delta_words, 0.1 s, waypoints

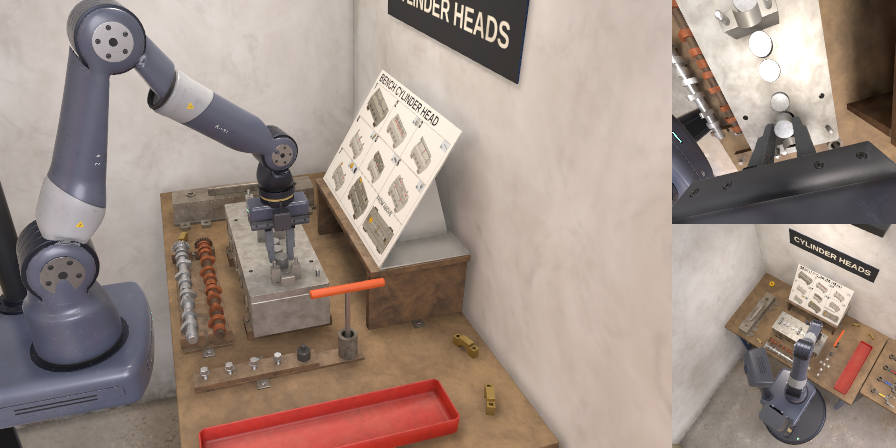R -118 653 1037, 0 100 -1, 96 0 27, 26. Base. Camera 793, -1 49 87, 100 1 0

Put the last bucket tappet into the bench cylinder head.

R right 3 down 13 near 2 tipaway 1 ccw 1 close 9 B500499500
